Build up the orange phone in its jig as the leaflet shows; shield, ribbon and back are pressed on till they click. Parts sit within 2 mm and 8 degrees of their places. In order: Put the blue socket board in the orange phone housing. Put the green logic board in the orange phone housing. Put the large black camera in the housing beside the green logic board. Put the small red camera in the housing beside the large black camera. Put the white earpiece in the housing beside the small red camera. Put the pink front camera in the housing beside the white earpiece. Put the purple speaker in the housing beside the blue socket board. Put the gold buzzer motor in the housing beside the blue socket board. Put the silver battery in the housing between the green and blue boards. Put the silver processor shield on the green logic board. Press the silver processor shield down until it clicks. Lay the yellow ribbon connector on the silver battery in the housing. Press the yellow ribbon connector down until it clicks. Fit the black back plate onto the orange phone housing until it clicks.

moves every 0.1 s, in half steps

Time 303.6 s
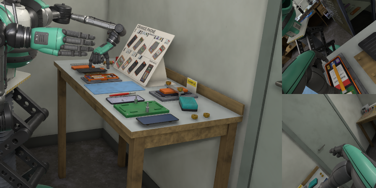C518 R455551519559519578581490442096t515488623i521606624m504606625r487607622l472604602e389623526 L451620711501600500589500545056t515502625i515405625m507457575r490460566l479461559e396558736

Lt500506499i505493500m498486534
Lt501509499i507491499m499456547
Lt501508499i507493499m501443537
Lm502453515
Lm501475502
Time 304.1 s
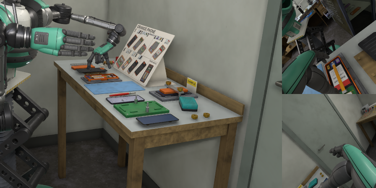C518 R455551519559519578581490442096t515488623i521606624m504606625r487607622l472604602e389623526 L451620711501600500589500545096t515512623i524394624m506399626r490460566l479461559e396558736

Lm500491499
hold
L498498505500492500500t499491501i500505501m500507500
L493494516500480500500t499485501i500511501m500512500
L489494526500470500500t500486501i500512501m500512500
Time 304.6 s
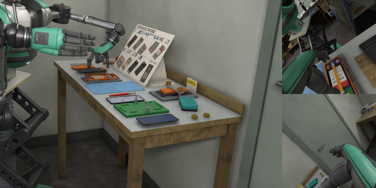C518 R455551519559519578581490442096t515488623i521606624m504606625r487607622l472604602e389623526 L451619713500600500585500553083t515500624i524403626m506403625r490460566l479461559e395558737

L487494531500464500500t500495500i500510500m500510500
L486496534500462500500t500497500i500504500m500505500
L486496534500460500500t500498500i500499500m501500500
L486498534502460499500t500491500i500501500m500502500
L486500534502460499500t500499500m500501500
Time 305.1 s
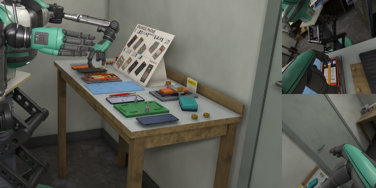C518 R455551519559519578581490442096t515488623i521606624m504606625r487607622l472604602e389623526 L447618721501600500563499578068t515492624i524409626m506410625r490460566l479461559e385559738

L486500534500462500500t500496500m500503500
L486500534500462500500t500504500i500501500m500501500
L486500534500462500500i500501500e461508501
Re502504495 L486502534500460500500e461512499
L486502534500460500500
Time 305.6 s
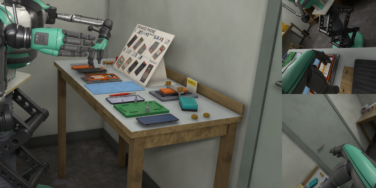C518 R455551519559519578581490442096t515488623i521606624m504606625r487607622l472604602e389623525 L444619730500600500533500594070t515495625i524411626m506411625r490460566l479461559e376560739

L486500534500460500500
L484502535500462500500
L486504534500462500500
L488506533502462499500
L486506534502460499500e464508495
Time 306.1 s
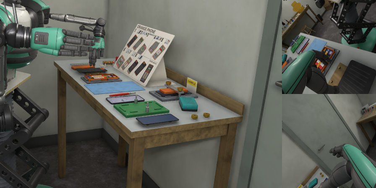C518 R455551519559519578581490442096t515488623i521606624m504606625r487607622l472604602e389623525 L441620737500600500503500600070t515496624i524411626m506411625r490460566l479461559e367561738

L485506532500460500500e463512494
L485508532500460500500
L485512532500462500500
L488512533502462499500
L489514531502462499500
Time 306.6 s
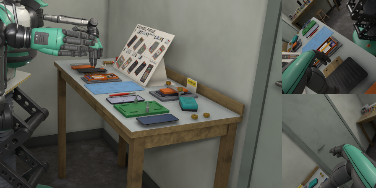C518 R455551519559519578581490442096t515488623i521606624m504606625r487607622l472604602e388623526 L437622747500600500466500594070t515496624i524411626m506411625r490460566l479461559e359563736

L489516526500464500500
L490512519500474500500
L495506509
hold
L499500498500500500500
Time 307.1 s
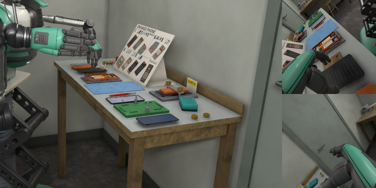C518 R455551519559519578581490442096t515488623i521606624m504606625r487607622l472604602e388623526 L436625750500600500452500588070t515496624i524411626m506411625r490460566l479461559e355563735

L500500500
L500502500
L502518499
L503534497
L504538498
L502528499
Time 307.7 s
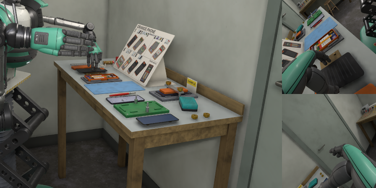C518 R455551519559519578581490442096t515488623i521606624m504606625r487607622l472604602e388623526 L436629749500600500452500588070t515496624i524411626m506411625r490460566l479461559e356564735

L500514500
L497506499m500499500
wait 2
Lt501497500
Lt500495500
hold
Lt500495500
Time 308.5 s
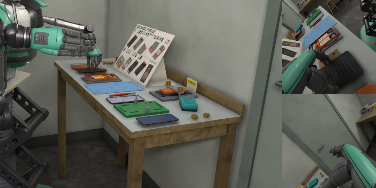C518 R455551519559519578581490442096t515488623i521606624m504606625r487607622l472604602e388623526 L436632749501600500452500588070t514495624i524410625m506410625r490460566l479461559e357564735

Lt501495500
Lt501495500
Lt501494500
hold
hold
Lt500494500
hold
hold
Lt501494500
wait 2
Lt501496500i500502500m500502500
L500502500t501492500i500504500m500504500r500500498l500500499
Lr500500497l500500497
L500500500t501491500
L500498500r500499498l501499498
hold
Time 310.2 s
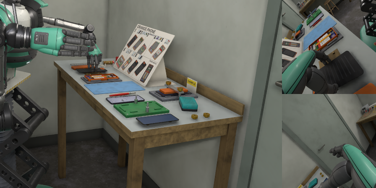C518 R455551519559519578581490442096t515488623i521606624m504606625r487607622l472604602e388623526 L436631749501600500452500588063t515489624i524412625m506411625r490460563l479460556e357564735

L500498500t501491500i500504501m500504500r500499498l500499498
L500496500
L500490500t501489499i499504500m500506499r500500497l500500498
L500486500
L499478498t501487498i499504499m500507499r499499498l500499498
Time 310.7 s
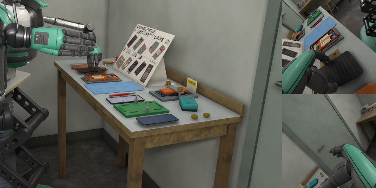C518 R455551520559519578581490442096t515488623i521606624m504606625r487607622l472604602e388623526 L436630749500600500452500588061t515488624i524413626m506410625r490459559l479460554e356564735

L502472495
L513470479t501486498i500505500m500508499r500499498l500499498
L528472458
L546478432500502500500
L555488413t501486499r500499499l500500499e518502506
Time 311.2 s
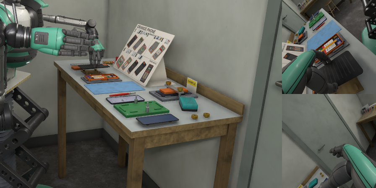C518 R455551520559519578581490442096t515488623i521606624m504606625r487607622l472604602e388623526 L441623742500600500453500588061t515488624i524413625m507410625r490458557l478458552e356562735

L559498402498502501500e529504508
L560504404497502499500
L550512421
L537514442499502498500
L518512469
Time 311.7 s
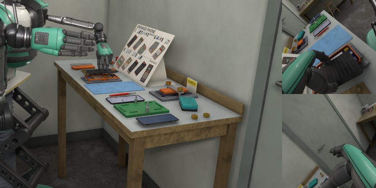C518 R455551519559519578581490442096t515488623i521606624m504606625r487607622l472604602e388623526 L453624722500600500454500589061t515488624i524413625m507410625r490457556l478458551e365562737

hold
hold
hold
hold
L499502481
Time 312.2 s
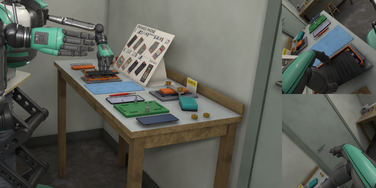C518 R455551519559519578581490442096t515488623i521606624m504606625r487607622l472604602e388623526 L455625719501600499454501589061t515488624i524413625m507410625r490457556l478458551e365562738

L496504463
L496510463
L496514476
L497512488
L498508496
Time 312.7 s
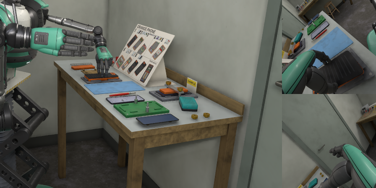C518 R455551519559519578581490442096t515488623i521606624m504606625r487607622l472604602e388623526 L454628713500600499454501589061t515488625i524413625m507410625r490457556l478458551e365562738

L500506500
L500510500
L500514500
L499518503
L499522503
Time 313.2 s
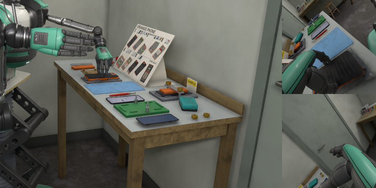C518 R455551519559519578581490442096t515488623i521606624m504606625r487607622l472604602e388623526 L454628713501600499454501589061t515489625i524414625m507411625r490457556l478458551e365562738

L499524503
hold
L499524503
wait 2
L499528503
L499532503
L497534503
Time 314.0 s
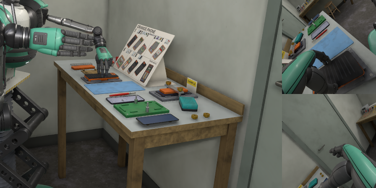C518 R454551519559519578581490442096t515488623i521606624m504606625r487607622l472604602e388623526 L454628712502600499454501589061t514490624i524415625m507412624r490457556l478458551e365562738

hold
hold
L498536505
L498540505
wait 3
L498528505
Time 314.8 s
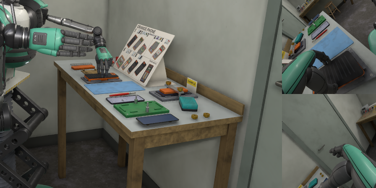C518 R454551519559519578581490442096t515488623i521606624m504606625r487607622l472604602e388623526 L454628712502600499454502589061t514490624i524415625m507412624r490457556l478458551e365562738

L498518505
L500506504
L499496503
L499494503501498502500
L500492500500494500500
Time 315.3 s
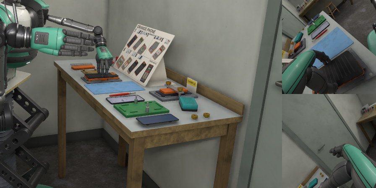C518 R455551520559519578581490442096t515488623i521606624m504606625r487607622l472604602e389623526 L454628713500600499454501589061t515488625i524413625m507410625r490457556l478458551e365561737

hold
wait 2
L500500500
hold
L500502500
L500506500
